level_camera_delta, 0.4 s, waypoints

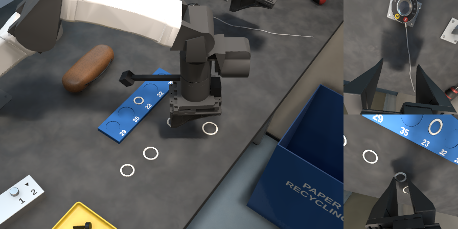R 60 700 528, 11 99 2, -3 -1 100, 25. L 220 638 868, -5 100 2, 49 0 87, 75. Camera 747, 6 79 61, 100 -8 0

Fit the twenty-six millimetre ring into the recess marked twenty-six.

R489502601501474499499
